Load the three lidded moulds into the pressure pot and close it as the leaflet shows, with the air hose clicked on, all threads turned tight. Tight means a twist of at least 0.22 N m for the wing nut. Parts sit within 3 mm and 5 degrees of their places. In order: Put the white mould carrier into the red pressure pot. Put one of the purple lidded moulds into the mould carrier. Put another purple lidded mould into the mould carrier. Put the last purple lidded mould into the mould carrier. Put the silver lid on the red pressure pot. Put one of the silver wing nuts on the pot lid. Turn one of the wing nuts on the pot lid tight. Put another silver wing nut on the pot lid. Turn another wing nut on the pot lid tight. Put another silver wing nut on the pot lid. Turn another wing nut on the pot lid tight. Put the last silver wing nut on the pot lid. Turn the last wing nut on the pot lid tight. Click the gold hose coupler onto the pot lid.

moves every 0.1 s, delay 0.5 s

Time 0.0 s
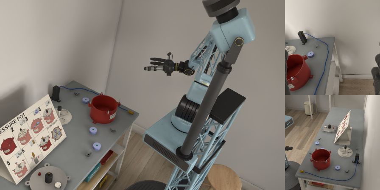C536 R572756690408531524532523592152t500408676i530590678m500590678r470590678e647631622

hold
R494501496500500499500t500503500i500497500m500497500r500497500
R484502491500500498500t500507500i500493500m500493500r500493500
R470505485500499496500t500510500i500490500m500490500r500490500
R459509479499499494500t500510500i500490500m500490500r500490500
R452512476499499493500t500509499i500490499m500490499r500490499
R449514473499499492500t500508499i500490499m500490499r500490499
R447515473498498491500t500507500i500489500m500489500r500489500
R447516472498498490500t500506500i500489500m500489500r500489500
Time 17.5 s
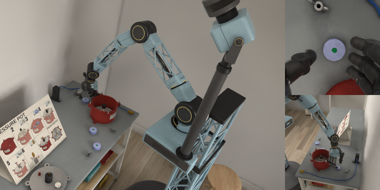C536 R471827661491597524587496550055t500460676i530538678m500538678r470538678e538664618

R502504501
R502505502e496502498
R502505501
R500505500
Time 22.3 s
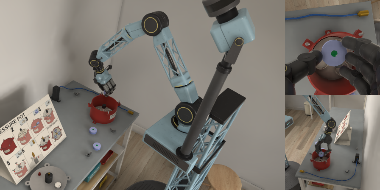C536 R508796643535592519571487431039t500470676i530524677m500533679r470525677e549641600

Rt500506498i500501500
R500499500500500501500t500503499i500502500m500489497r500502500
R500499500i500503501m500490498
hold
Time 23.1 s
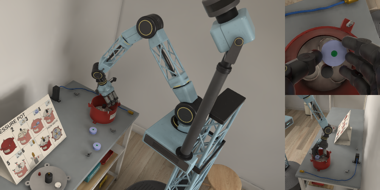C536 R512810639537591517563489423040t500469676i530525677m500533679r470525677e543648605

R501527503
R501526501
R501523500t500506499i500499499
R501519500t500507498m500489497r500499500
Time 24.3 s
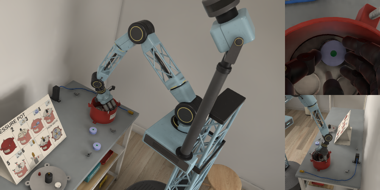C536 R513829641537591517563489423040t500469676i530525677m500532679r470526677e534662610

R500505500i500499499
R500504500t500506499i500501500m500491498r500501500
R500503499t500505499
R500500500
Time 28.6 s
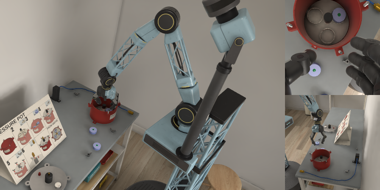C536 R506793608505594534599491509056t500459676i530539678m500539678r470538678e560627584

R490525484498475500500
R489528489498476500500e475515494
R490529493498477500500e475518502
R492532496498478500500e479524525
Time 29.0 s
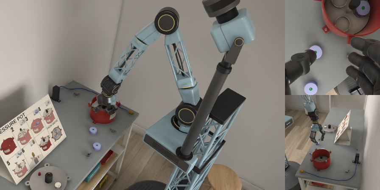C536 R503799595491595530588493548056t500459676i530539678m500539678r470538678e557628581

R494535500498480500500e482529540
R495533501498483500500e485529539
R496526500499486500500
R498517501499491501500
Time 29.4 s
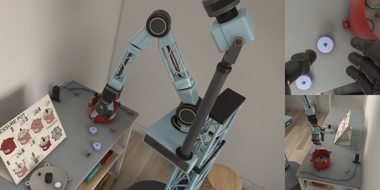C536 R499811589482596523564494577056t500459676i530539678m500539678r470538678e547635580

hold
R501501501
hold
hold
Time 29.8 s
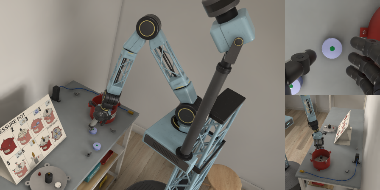C536 R497825589479596515541494591056t500459676i530539678m500539678r470538678e539647594

R500501501
R501503500
R502505500
R502506501
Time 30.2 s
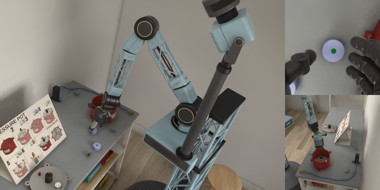C536 R497827589477596514538496592056t500459676i530539678m500539678r470538678e539649598

R501506500
R500506500
R500505500
R500505500
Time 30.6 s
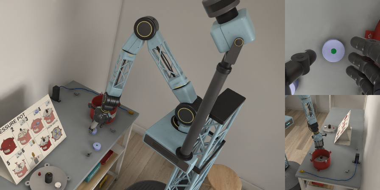C536 R497828589477596514539496592056t500459676i530539678m500539678r470538678e538650599

R500505500
R500505500
R501505500
R501505500
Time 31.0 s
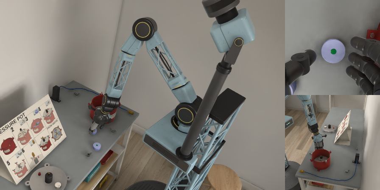C536 R497830589477596514539496592056t500459676i530539678m500539678r470538678e537653601

R500504500
R500504500
R500504500
R500500500
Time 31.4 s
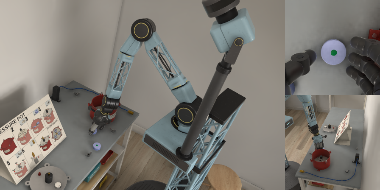C536 R497833589477596514539496592056t500459676i530539678m500539678r470538678e536655603

hold
hold
hold
Rr500500501
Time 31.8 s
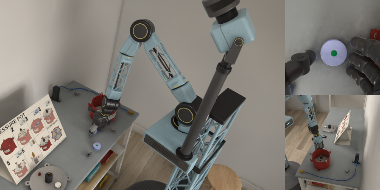C536 R497834589478596514539495592056t500459676i530539678m500539678r470538677e535656604

hold
R500500500500500500500t500501500i500499500m500498500r500499501
Rt500505500i500495500m500495500r500496500
R500501500t500508500i500492500m500492500r500492500
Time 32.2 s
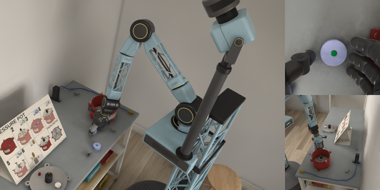C536 R497834589478596514539496592056t500459676i530539678m500539678r470538678e535656604

Rt500511500i500489500m500489500r500489500
Rt500508500i500494500m500494500r500492500
Rt500502500i500499500m500499500r500498500
Rt500505498i500500499m500497498r500499499
R499500500t500508497i500499499m500494498r500498499
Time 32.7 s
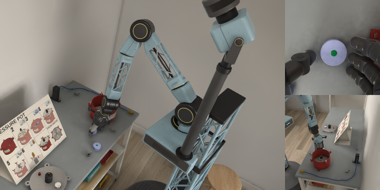C536 R497834589478596514539495592052t500461676i530536678m500536678r470537678e535656603

R499490497500496501500
R498477493500490501500t500508498i500497500m500492499r500495499
R496465489501484501500
R495459487501479501500m500491498
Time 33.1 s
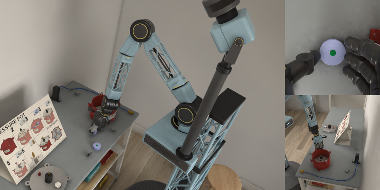C536 R497834589478596514538495592042t500467676i530529678m500532679r470532678e535656603

R495457490501476501500i500498500m500489498r500498500
R496458497501474501500
R497462506500473502500
R499467513500473502500t500507499i500499500r500499500
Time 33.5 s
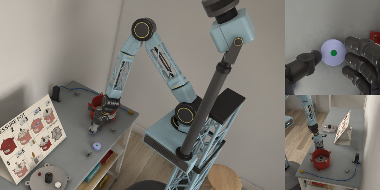C536 R497827587476596512529495596040t500470675i530527677m500533678r470529677e540648597

R501472520500474502500
R502476523500474502500
R504481526500474501500t500508498i500499500m500488497r500499500
R505484528499474501500e525499526
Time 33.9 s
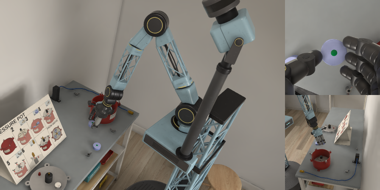C536 R494809583470595504492493599039t500470675i530525677m500533679r470526677e554632588

R505488528499474502500e523503530
R506491529499474502500e521506531
R507493529498473502500e517509530
R507495529498473502500e514510529
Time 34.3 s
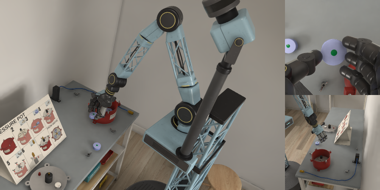C536 R495797592469595492454492588039t500470675i530524677m500533679r470525677e568627595

R508497529499474502500e511512529
R509499529499474501500e509514529
R509502529498474501500e506517529
R510507529498474501500
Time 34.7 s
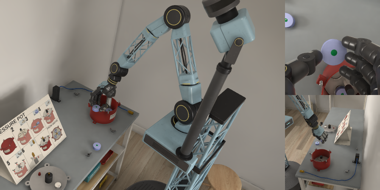C536 R497792603472594479423491563039t500470675i530524677m500533679r470525677e576629608

R512514526498475501500
R513521521499476500500
R509528513499482500500
R503532505499488500500
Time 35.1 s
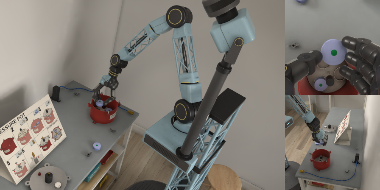C536 R500791616481593468404490528039t500470675i530524677m500533679r470525677e580635620

R501530501
R500524500501499500500
R500513499
hold
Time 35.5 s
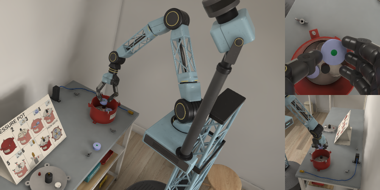C536 R505798626493592460401489491039t500470675i530524677m500533679r470525677e578646633

Rt500506499
Rt500503500i500501501m500489498r500502501
R501502500t500502500i500502501m500490498
R503511499
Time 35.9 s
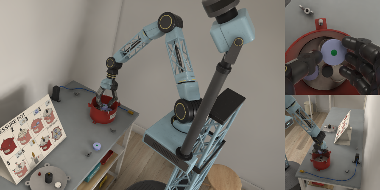C536 R506810627497591459402489484039t500470675i530524677m500533679r470525677e574653638

R505522499t500504499i500501500m500492498
R503531499
R500534499
R500529499t500506499m500492498
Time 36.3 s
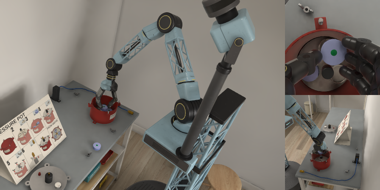C536 R506810627496591460402489484039t500469676i530524677m500532679r470525677e573653638

R500521499t500507498i500499499r500499499
R500511500t500508498m500491498
R500503500t500509497i500498499m500490497
Rt500507498i500499500
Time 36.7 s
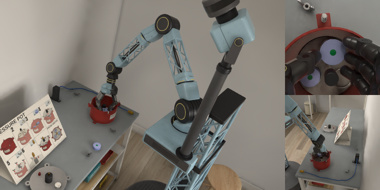C536 R507821626496591459402489484040t500468676i530525678m500531679r470526678e570661643

Rt500504499i500501501m500492498r500502501
Ri500502501
R501502500
R501503500500499501500
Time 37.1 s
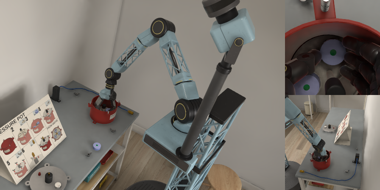C536 R507829626496591460402489484039t500469676i530524677m500531679r470525677e567666645

R501504500t500505499i500499500m500491498r500499500
R500504500t500506499
R500500500t500504499i500501500r500500499
Rt500505499i500501500
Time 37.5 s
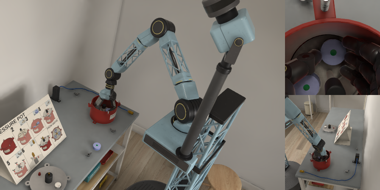C536 R507829626496591460402489484039t500469676i530525678m500532679r470527678e567666645

hold
hold
Rr500500501
hold
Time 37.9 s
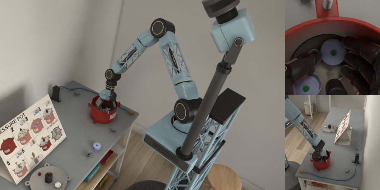C536 R507830626496591460402488483039t500469676i530524678m500532679r470526678e567666646

Rt500505499m500492498
Rt500502499m500496499
R500499500500501499500t500499500m500501500r500500499
Ri500501500r500501499
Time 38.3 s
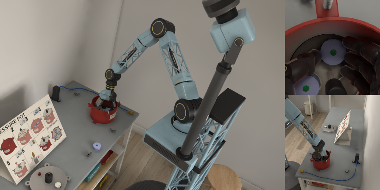C536 R507830626496591460402488483039t500469676i530525678m500532679r470527677e568666646

Rt500499500m500501500r500502499
Rt500499500i500502500m500501500
R500499500t500498500i500503500m500502500r500503500
Rt500497500i500506500m500501500r500503501
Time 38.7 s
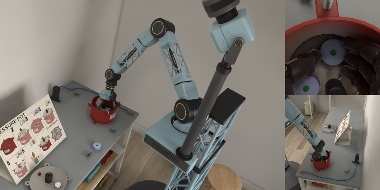C536 R507830626496591460402488484040t500468676i530525678m500532679r470527678e567666645

Rt500498500m500500499
R500499500i500506501m500499500
Ri500507501
Ri500507501
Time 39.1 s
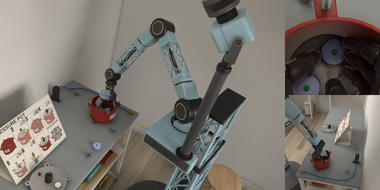C536 R507830626496591460402489484043t500467676i530527678m500534679r470528677e567666645

Rt500498500i500507501
Ri500508501
R500494500
R500486502i500509501
R500477502
R500472501
R500468500t500498499
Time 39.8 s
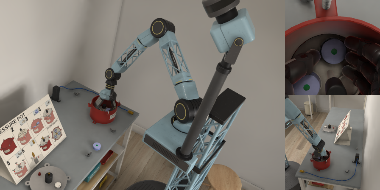C536 R507829627496591460402489484044t500466676i530529678m500534679r470531678e567666645

R500464500t500500499i500502500
R500467501t500501500i500497500r500501500
R500475501i500496499m500499499
R500487500r500502500
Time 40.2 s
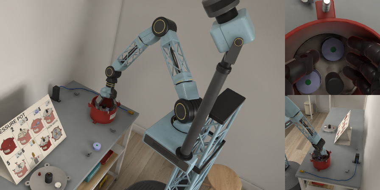C536 R507822628496591460402489484045t500465676i530535678m500534679r470531678e571660642

R500496500i500497500
hold
R500500500
hold
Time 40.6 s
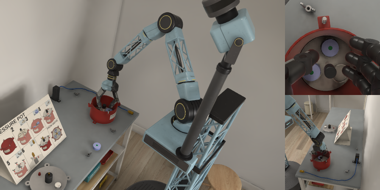C536 R507808627496592460402489484046t500464676i530536678m500534679r470531678e576650636

R500498500
R500493500e500494501
R500486500e500487501
R500481500e500481500
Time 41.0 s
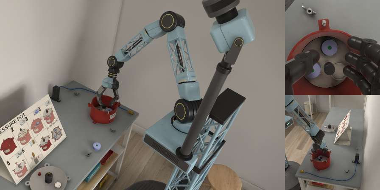C536 R507806628496591460402489484044t500465676i530532678m500532678r470533678e576650636

R500477500e501478499
R500474500e501476498
R500476500e500477499
R500478500e500478500
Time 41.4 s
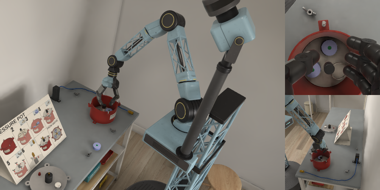C536 R507803628496591460402489484044t500465676i530532678m500532678r470533678e577647636

R500479500e500479500
R500479500e500479500
R500479500e500479500
R500479500e500479500
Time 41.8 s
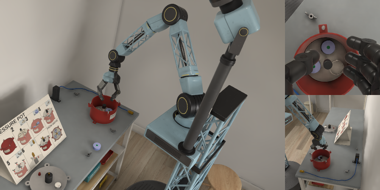C536 R507792627496591460402489484044t500465676i530532678m500532678r470533678e577637635

R500480500e500480500
R500480500e500481501
R500480500e500480501
R500479500e499479500
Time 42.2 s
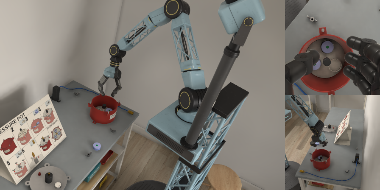C536 R507783627496591460402489484044t500465676i530532678m500532678r470533678e577627635

R500478500e500479500
R500480500e500480501
R501485500e498483503
R500492500e497490503
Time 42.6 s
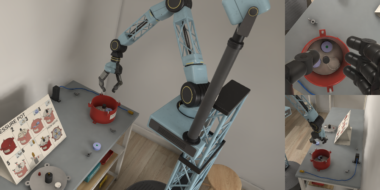C536 R507774628496591460402489484044t500465676i530532678m500532678r470533678e577618636

Re499497501
hold
hold
hold
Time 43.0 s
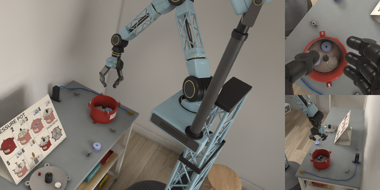C536 R507766628496591460402489484044t500465676i530532678m500532678r470533678e577610636

hold
R500505489500503500500t500497500i500503500m500503500r500503500
R500512476500508500500t500494500i500506500m500506500r500506500
R499521463501515499500i500506500
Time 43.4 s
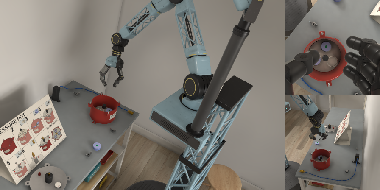C536 R507765628496591460402489484044t500465676i530532678m500532678r470533678e576609636

R499527456502521499500
R499531453503524499500
R499532453503526499500
R499532455502527498500
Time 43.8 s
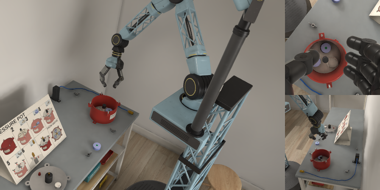C536 R507768623494591460401489490048t500463676i530534678m500535678r470535678e575609636

R499531458502527498500
R499531460502527498500
R499531460502527498500
R499532460502527498500
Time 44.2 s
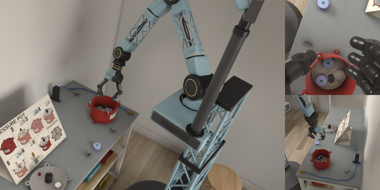C536 R507781603483593467403491524055t500459676i530538678m500538678r470538678e566611632

R499533460501527498500
R499536459501527498500e459552502
R499538458501527497500e448551484
R498541460500525498500e443547470
